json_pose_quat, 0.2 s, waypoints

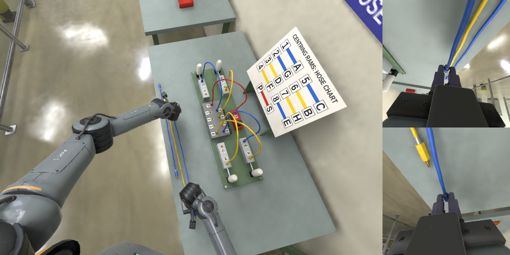R 137 -23 60, -34 -20 -92, 49 -87 0, 14. L 617 264 74, 45 29 -84, -55 83 -1, 14. Base. Camera 213 16 952, 35 11 -93, 29 -96 0
{"right": {"position": [0.137, -0.023, 0.060], "rotation": [0.053, 0.948, 0.247, -0.194], "gripper": 0.014}, "left": {"position": [0.617, 0.264, 0.074], "rotation": [0.271, -0.279, 0.918, 0.077], "gripper": 0.014}, "base": [0.000, 0.000, 0.000]}

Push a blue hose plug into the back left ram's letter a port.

{"right": {"position": [0.151, -0.022, 0.088], "rotation": [0.036, 0.962, 0.230, -0.142], "gripper": 0.000}, "left": {"position": [0.622, 0.269, 0.109], "rotation": [0.211, -0.340, 0.914, 0.070], "gripper": 0.000}}
